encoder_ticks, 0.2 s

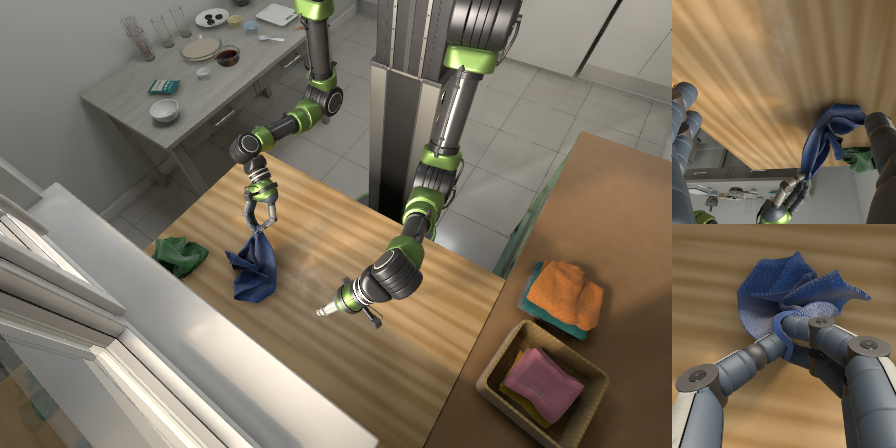R joints 4 -7 112 51 -83 59, 539 -142 954, 64 16 -75, 26 -97 1, 0, tips 0 -6 142, 12 7 145, -12 6 144. L joints 11 19 96 37 -87 165, 590 205 1011, -15 -38 -91, 94 -35 -1, 126, tips 0 73 146, 12 -71 147, -12 -71 147. Torso joints 708. Base. Camera 820 407 1833, -40 -35 -85, -57 82 -7
2098,1968,3318,2623,1100,2716,0,0,-6,142,12,7,145,-12,6,144,2175,2263,3139,2469,1057,3921,126,0,73,146,12,-71,147,-12,-71,147,708,0,0,2048

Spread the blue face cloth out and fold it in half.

2087,1936,3372,2632,1093,2708,0,0,8,134,12,-4,139,-12,-4,139,2175,2262,3139,2469,1058,3921,126,0,72,146,12,-71,147,-12,-71,147,708,0,0,2048
